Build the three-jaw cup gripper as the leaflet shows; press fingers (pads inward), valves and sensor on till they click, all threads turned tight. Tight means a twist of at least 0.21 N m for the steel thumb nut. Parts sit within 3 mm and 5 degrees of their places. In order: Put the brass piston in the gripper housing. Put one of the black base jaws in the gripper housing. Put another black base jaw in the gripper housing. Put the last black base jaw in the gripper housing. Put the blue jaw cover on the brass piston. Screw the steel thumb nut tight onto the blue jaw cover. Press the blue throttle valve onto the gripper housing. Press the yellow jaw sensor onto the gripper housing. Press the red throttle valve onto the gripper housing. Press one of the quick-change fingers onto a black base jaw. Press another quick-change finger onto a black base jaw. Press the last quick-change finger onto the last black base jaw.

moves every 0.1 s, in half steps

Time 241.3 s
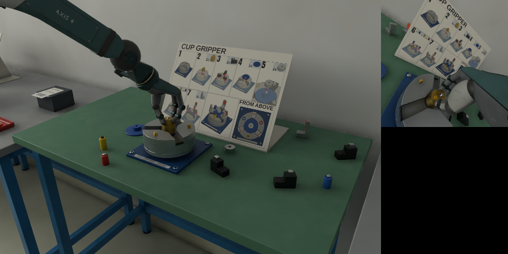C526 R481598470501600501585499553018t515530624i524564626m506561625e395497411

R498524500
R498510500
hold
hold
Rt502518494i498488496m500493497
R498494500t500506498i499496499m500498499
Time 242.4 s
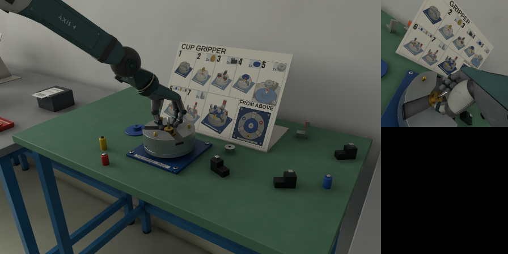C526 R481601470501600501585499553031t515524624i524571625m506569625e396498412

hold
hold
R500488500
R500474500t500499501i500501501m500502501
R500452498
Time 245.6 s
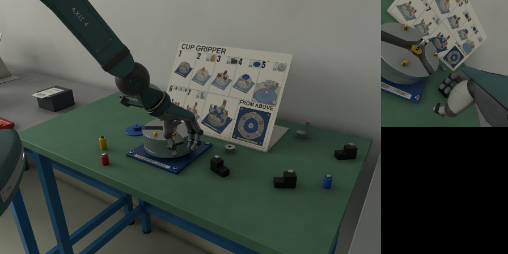C526 R495604439511598486580500560037t515521625i524573626m506573625e414483404

B554500499
B545500500
B533500500
B519500500
hold
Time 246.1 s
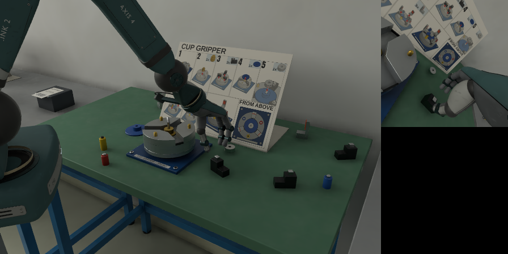C526 R513604443511598486580500560037t515521625i524573626m506573625e435483409

hold
hold
hold
hold
hold
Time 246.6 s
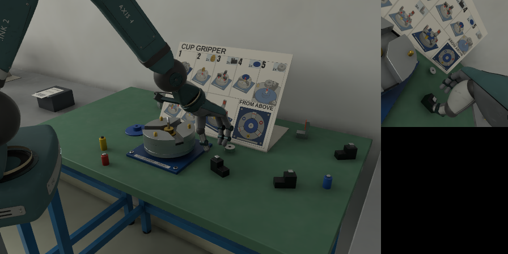C526 R513604443511598486580500560037t515521625i524573626m506573625e435483409

R502508500
R506520501t501502499i500498499
R509534497t501506499i500496499m500498500
R507544495t500502500i500497500m500497500
R505538495500502500500t500503500i500499500m500499500
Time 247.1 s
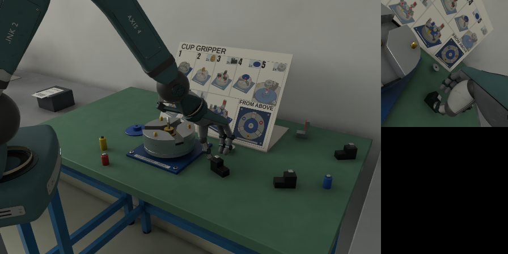C526 R514611443511598485580500559031t515524624i524570625m506571625e440486411

R503528494t500503500i500497500m500496500
R501516496t500504500i500495500m500495500
R500508498t500504500
Rt500504500i500496500m500495500
R500502500t500504500m500495500
Rt500499500i500499500m501500500
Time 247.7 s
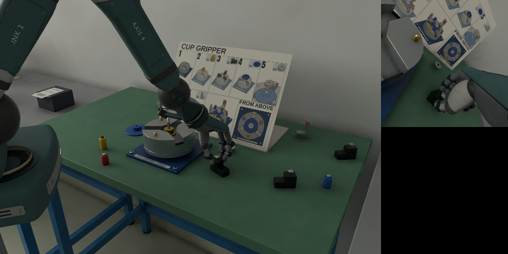C526 R515614442511598485581500559022t515528625i524565626m507565626e443488412

Rt500503499i499498499m500499499
Rt500505498
Rt500506498i499497499m500497499
R500502498504506503500t500505499
R500502498507512505500
R503500496515524509500i500497500
R503502494522536512500t501505499
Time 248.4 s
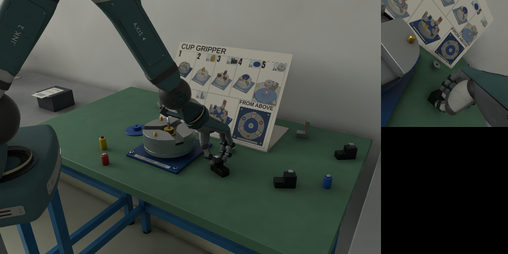C526 R515615442506599490586500551021t514529624i523564625m507565625e444488411

R503502494528546513500
R503502492533550511500
R501502492533548509500
R499504492529542507500
R501502494524532504500
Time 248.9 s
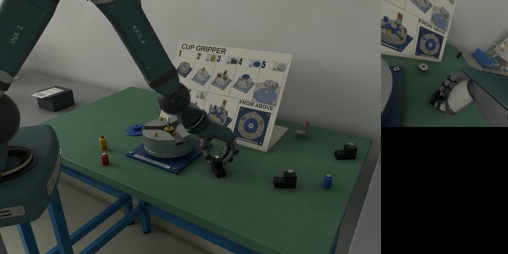C526 R515615442498598517599500512021t514529624i524564625m507565625e445489410

R501502496518522501500t503505499m499497499
R501502496510514500500
R500502498504506501500
hold
hold
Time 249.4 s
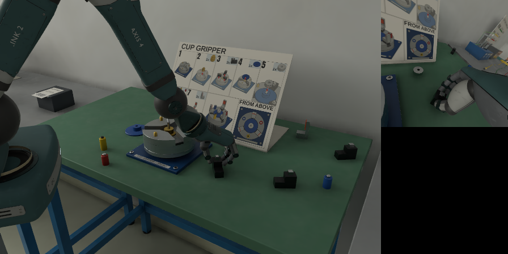C526 R515615442500597526600500501021t516529624i524564626m506565625e445489410

Rt502513497i499495498m500494498
R500498500t503523493i499489497m500489496
R500488500t504531488i498485495m499485494
R500474500496494501500t503530487
R497462506481476503500t503531487i497484494m499484493
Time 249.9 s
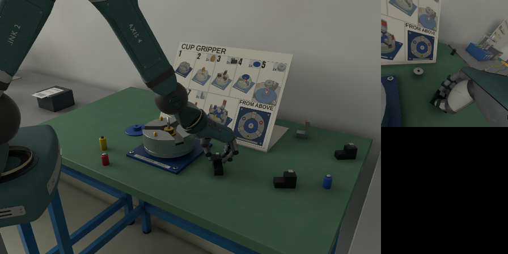C526 R514612442498597523600501504018t516531624i524564625m506564625e443487409

R494454511464454508500
R487456518454436511500
R482460521451426512500
R476468522453418515500
R474470524455416515500
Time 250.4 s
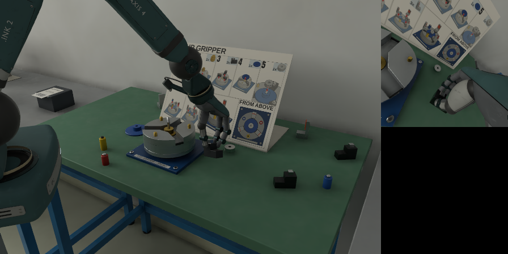C526 R510603444488598482582520553018t516531624i523564625m506564625e437484410

R474476524459414516500
R472478524463412518500
R470480521467410519500
R470482519470410519500
R469484517474410522500
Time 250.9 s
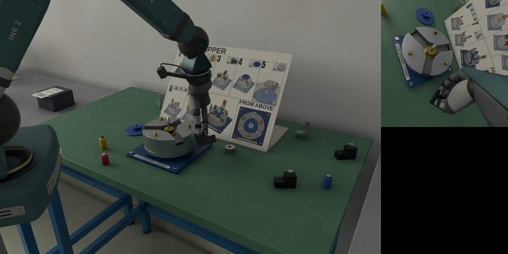C526 R503597448508583445509554584018t516531624i523564625m506564625e438486415

R469484515478410525500
R469484515480408525500
R469484515483408528500t502530487
R470486511487410530500
R470486511491412533500
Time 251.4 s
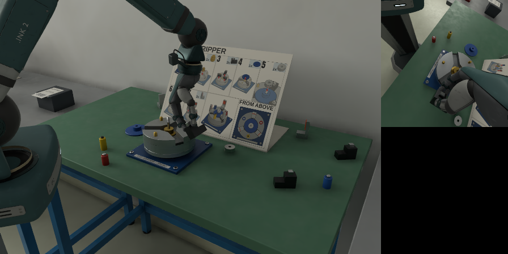C526 R496592452533581451435557550018t516531624i523564625m506564625e438488421

R470486511494414536500
R470484511496416538500
R472486512499416542500
R474488512503420543500
R476494510506432539500
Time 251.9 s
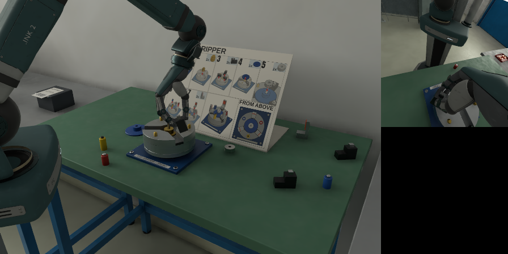C526 R489590456530592477405527485018t516531624i523564625m506564625e440491426

R481500507506444535500
R489506504504462525500
R495512503503478517500t501530487
R500510502501490508500
R500508500
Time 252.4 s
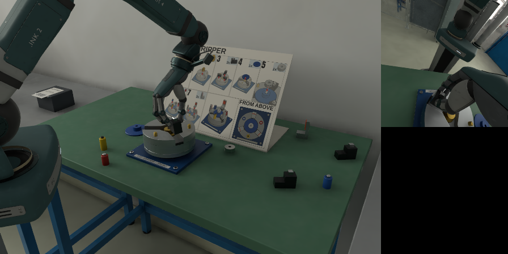C526 R486592457518597486408512462018t515531624i523563625m506564625e442494429

R500504498500500500500
R498502498
hold
R500498500
hold
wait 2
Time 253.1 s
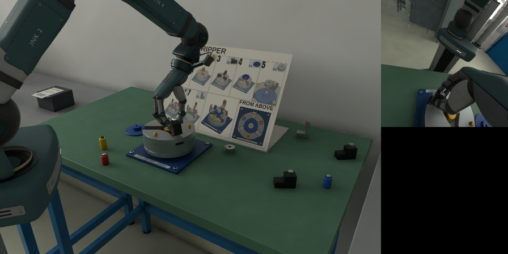C526 R486593457518597486408512462018t515531624i523563625m506564625e443495429

R500500500502498500500
R501502504502496500500
R501504504
R502506502
R498506500
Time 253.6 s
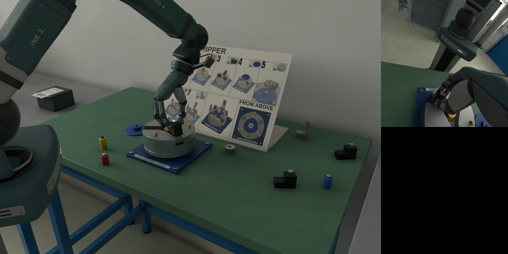C526 R486594458518597487409512461018t515531624i523563625m506564625e443495430

R494504497500498500500
R494502497500498502500
R498502500497500504500
R504506503495500507500
R506508503492500509500
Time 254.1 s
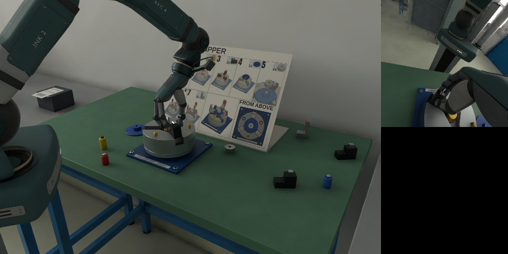C526 R486596458515598484409507460018t515531624i523563625m506564625e444497431

R506508503492500511500
R506508503492500509500
R504508503495500505500
R502508502
R502506498
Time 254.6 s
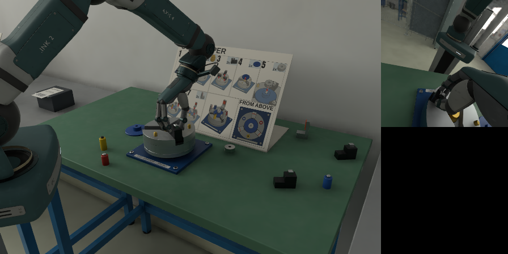C526 R487598459510597480408501460018t515531624i523563625m506564625e448502434

R505502495500502500500
R505500493
R503502496
R500504500
R500506502
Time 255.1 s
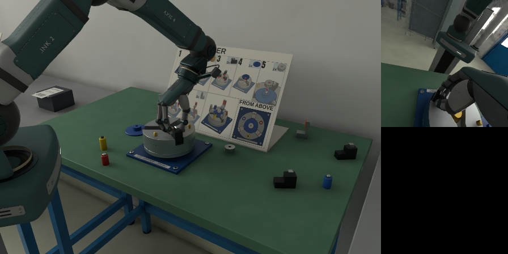C526 R487599458509597480408500461018t515531624i523563625m506564625e449502434

hold
R500500502
hold
hold
R500500500t500517494i500491497m500491496
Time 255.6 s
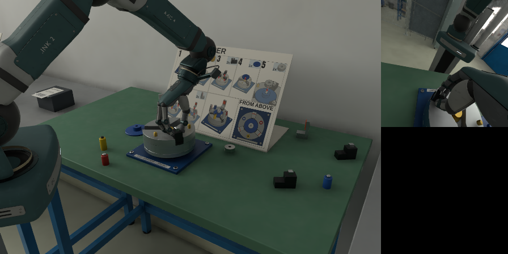C526 R487600458509597479408500461018t515531624i523564625m506564625e449503434

Rt500502500i500499500m500499500
R500498500t500498500i500502500m500502500
Rt500496500i499504500m500504500
Rt500492500i500508500m500508500
Rt500492500i500508500m500507500
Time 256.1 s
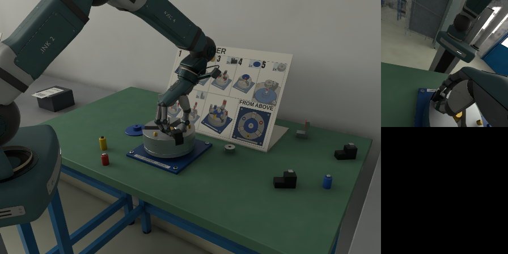C526 R487600458509597480408501461028t515526624i523568625m506569625e449503434

Rt500495500i501504500m500503500
hold
hold
Ri500499500
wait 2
R500486500
R504470501500502500500t500494500i500506500m500506500
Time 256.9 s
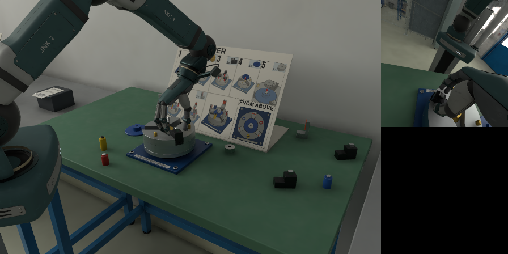C526 R487598458510597480408501461036t515521624i524572626m506572625e449502434

R522454500499512492500t500484500i500516500m500516500
R547450498497524483500
R582460497495544471500
R610476498493562458500
R620494499494576450500
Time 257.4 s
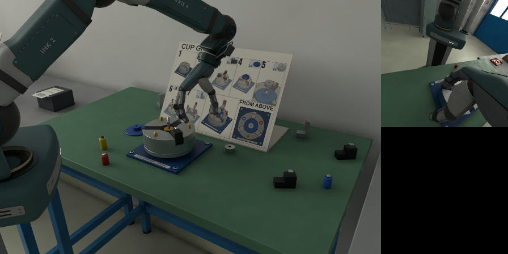C526 R504588457521593471402519489067t515506624i524587626m506588625e453503431

R616504499494582448500
R608510499498584451500
R601514500502584452500
R595516501505586454500
R591516501509586457500
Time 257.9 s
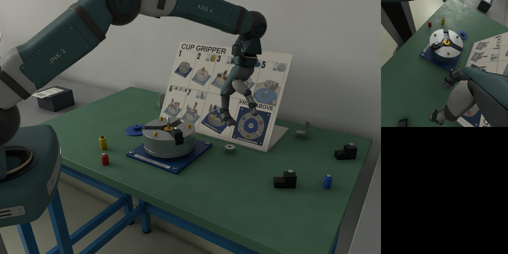C526 R534590455527580447444558559068t515505624i524588626m506588625e462512428

R587516498515586460500
R586516496519586460500
R584518495522586463500
R582518495528586466500
R582518493532584467500
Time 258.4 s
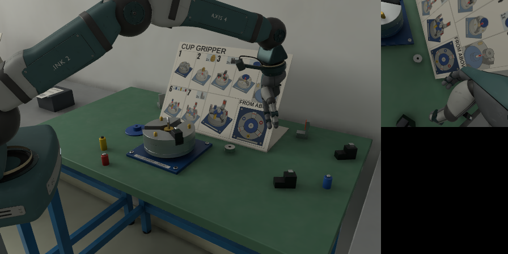C526 R556595454509585448523549584068t515505624i524588626m506588625e468517423

R581516491536582467500
R579518491541582470500
R579520491545580471500
R579522491549576472500
R579522489553572472500
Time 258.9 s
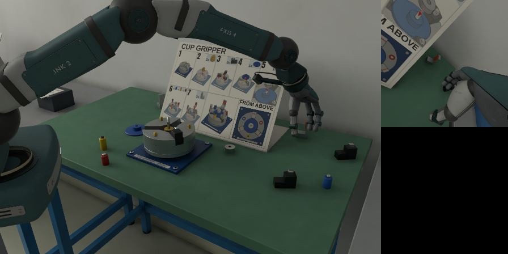C526 R577600453504598481584507554068t515505624i524588626m506588625e472519418

R581526489557570473500
R583528487561564474500
R581528487558554477500
R577528486552544480500
R562524490541532484500
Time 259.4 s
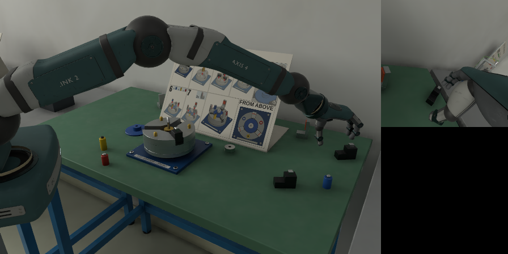C526 R598606451524594523597475502068t515505624i524588626m506588625e478530414

R548520494528522488500
R527510496515512492500
R512506498507504495500
hold
hold
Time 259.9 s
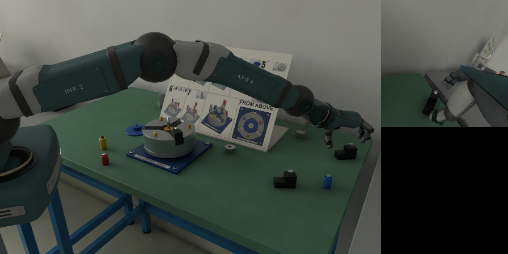C526 R604608450530590531595471492068t515505624i524588626m506588625e481538413

hold
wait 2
R502510502
R505520505t501502500
R511534510t501507500i500497500m500497500
R514538514t500502500i500500499m500499500
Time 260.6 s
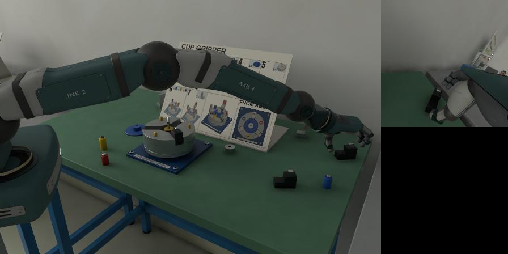C526 R605613452530590531595471492063t515509624i524586625m506587625e482543414

R512536514500498500500t500508500i500496500m500496500
R509524510t500505500i500495500m500495500
R505514505i500494500
Rt500504500i500495500m500495500
R502502500i500501500m500495500
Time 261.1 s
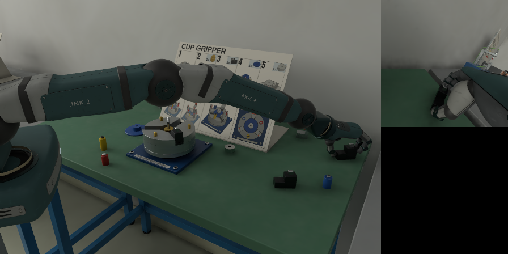C526 R607618454530590531595471493053t515514624i524581625m506581625e483552415

R500502500t500499500i500499500m501500500
R500504500t500507499i500496500m500497499
Rt501515498i499492499m500494498
Rt501520497i499490499m500490498
R500502498
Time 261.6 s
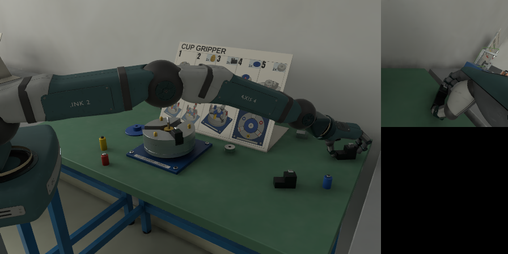C526 R607618454530590531595471493050t515515624i524580625m506580625e483552415

Rt501520497i499489499m500489498
hold
R500500500
R498490500
R492478497
R467470491
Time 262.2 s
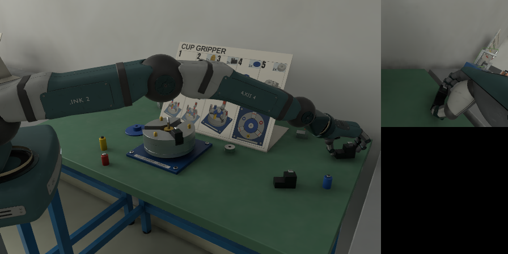C526 R606616454529590531596471493049t515515624i524579625m507579625e483549415

R436472483
R418486479
R422502479
R445514487
R469520493
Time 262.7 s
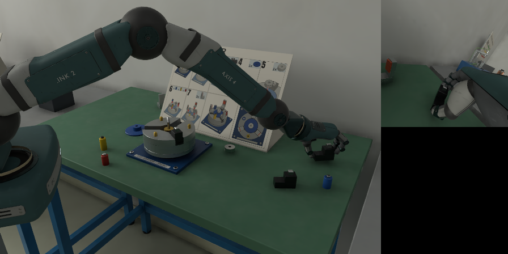C526 R588616449530590532595471493049t515515624i524579625m507579625e477526413

R486516498
R496510499500500502500
hold
R500500500
hold
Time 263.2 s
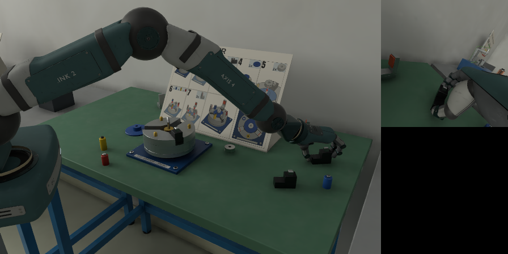C526 R588618449529590531596471493049t515515624i524579625m507579625e477526413

hold
R500500500
hold
Rt502521496i500491499m499491498
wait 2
R500502500t501511499i500495500m500496500
Rt500499500i499500500m501500500
R500502500t500498500i500502500m500502500
Rt500496500i500504500m500504500
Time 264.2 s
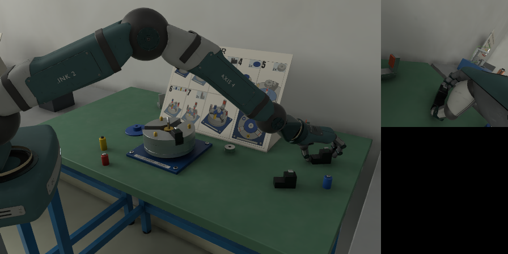C526 R588618449529590531596472493054t515513624i524581625m506581625e477527413

Rt500489500i500510500m500510500
Rt500488500i500510500m500510500
Rt500488500i500506500m500506500
Rt500490499i500501500m500501500
Rt499492499
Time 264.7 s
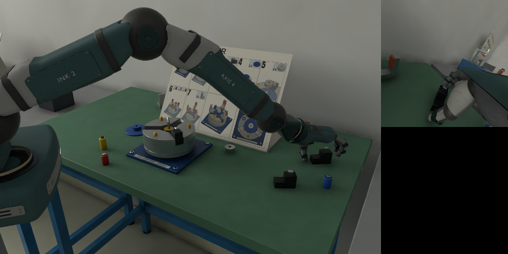C526 R588617449529590531596471493073t516503625i524590626m506590625e477526413

hold
hold
R498494500t498496499
R498478498t499503500i500495500m500494500
R502458498495498505500t499512500i500489500m500488500
R509446497491496517500t500514501i500489500m500488500
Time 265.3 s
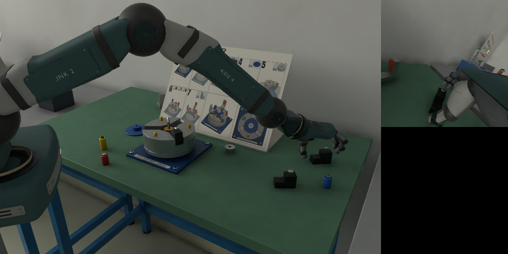C526 R587613449528591530596473494067t515504624i524585626m506585626e475524413

R517452497483494528500t500512500i500490500m500494500
R521468495480492535500t500510500i500495500m500495500
R517480495483492532500t500501500i500498500
R513484494488494522500t501509499i500494499m500492498
R507490495494498513500t500501500i500497500m500498500
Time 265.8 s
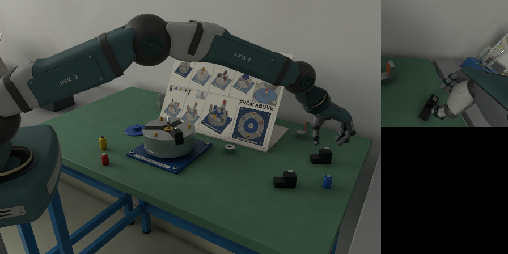C526 R591605447502598518600498502044t515516624i524575626m506574625e478530413

Rt501512498i499493499m500495499
R500500500t500499500i500502500m500503501
hold
hold
Rm500501500
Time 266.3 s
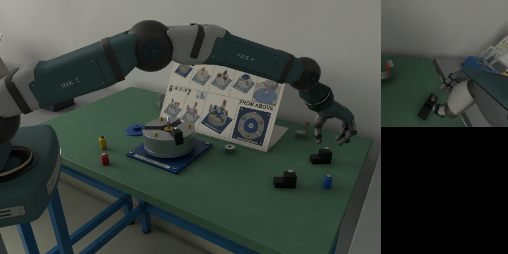C526 R591605447500599517600500502041t515519624i524574625m506575625e479532413

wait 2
R502508502
R501518504
R501532508500498500500t500504500i500498500m500498500
R499540508t500503500i500497500m500497500
R499536506t500504500i500499500m500498500
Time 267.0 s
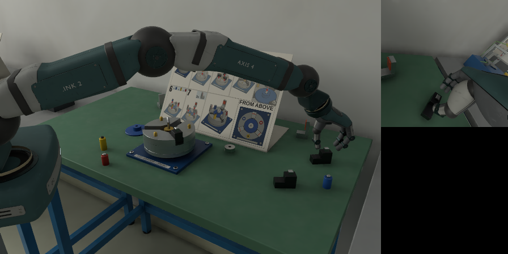C526 R591611448500599517600500503037t515521624i524573625m506573625e480536414

R499526504t500503500i500496500m500496500
R500514502t500504500i500496500m500495500
R500506500i500496500m500495500
R500502500t500503500i500496500m500495500
R500502500t500503500i500496500m500495500
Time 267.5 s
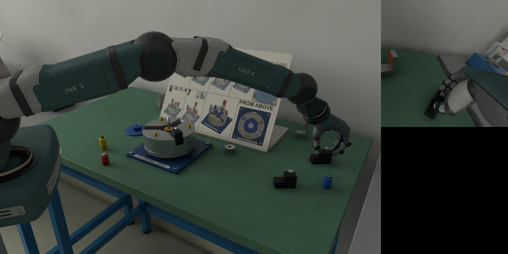C526 R591614449500598517600500503027t516526624i524568625m506567626e480538414

R500502500t500503500i500496500m500500499
Rt500501500i500501500m500499499
R500504500t500505499i500499500m500497499
hold
R500502500504506501500i500497499
R498502498510512500500
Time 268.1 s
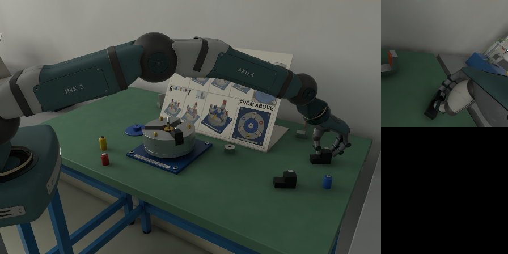C526 R591615449500598518600500501025t515527624i524566625m506566625e481538414

R499502496518524499500
R497502493529534497500m500496499
R497504493537542494500
R495506493542542491500
R495506495541538486500
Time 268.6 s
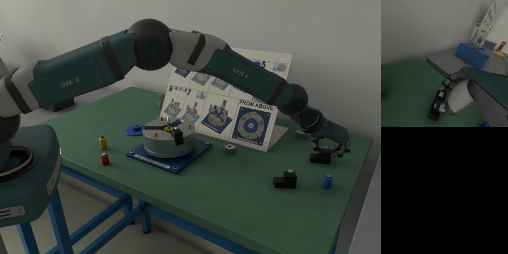C526 R591615449513589543596500471025t515526624i524566625m507566625e479531413

R495506495539532486500
R495506495533524487500
R496506497524516490500
R498504498513510494500
R500504500507504497500t501504499i500499500m500497499
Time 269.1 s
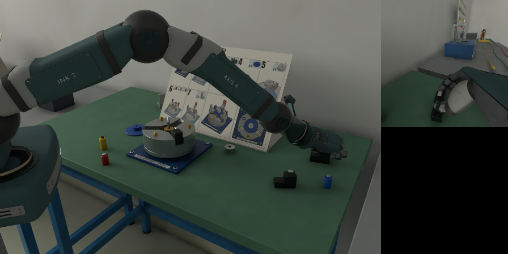C526 R590615448532574559588500453025t515526624i524566625m507566625e477528412

R500502500t500501500i499500500m500499500
R500500500t500499500i500501500m500501500
Rt500497500i500503500m500503500
Rt500495500i501505500m500505500
Rt500489500i500511501m500512500
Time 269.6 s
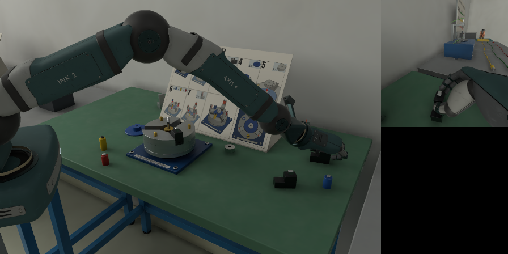C526 R590616448533573560588500452033t515522624i524570625m507571626e477528412

Rt500491500m500510500
Rt500494500i500507500
Ri500503500
hold
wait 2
R500498500
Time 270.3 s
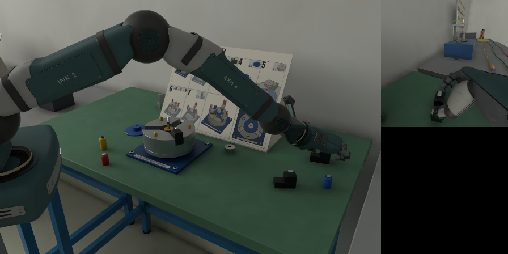C526 R590615448533573560588500452050t515514624i524579626m507579626e477528412

hold
R500496500
R502496500493496505500
R502496502485490508500
R503494505469476513500
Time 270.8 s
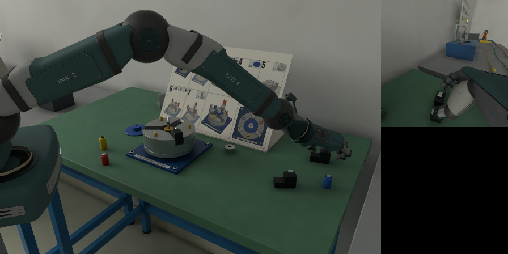C526 R591615449527579555590500457050t515514624i524579626m507579626e477527412

R507492505455464517500
R509492508445450515500
R507492509441440513500
R502492511442434507500
R500494510445430499500
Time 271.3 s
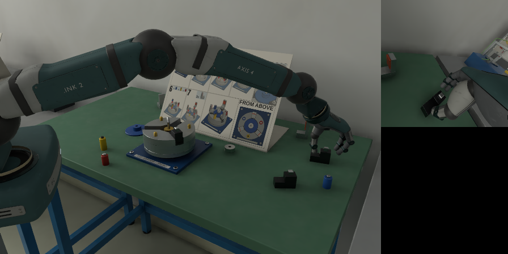C526 R591614449500599514600499507050t515514624i524579626m507579626e480537414

R498498510447428491500
R496500510450428486500
R494502509451428478500
R493504507452430470500
R491506505457438465500
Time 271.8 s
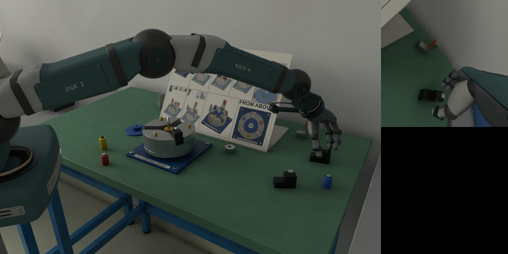C526 R591614450523594474575499566050t515514624i524579626m507579626e479537417

R489506502461446463500
R491506503469460467500
R493504503478472472500t500506500i500494500m499494500
R496504501487484482500
R498502500493492491500
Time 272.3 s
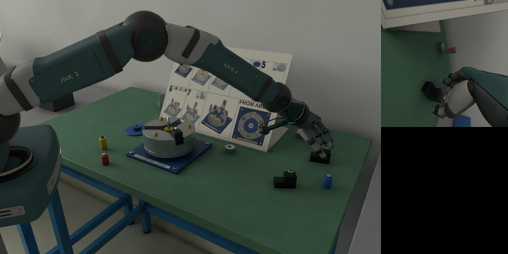C526 R590614450553578466554500584040t515519624i524574626m506574626e476528418

Rt500504499m500498499
Rt500499500m500499500
R500500500500500500500t500501500
hold
Rt500501500
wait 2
R498500500497496493500
R498500502493492491500
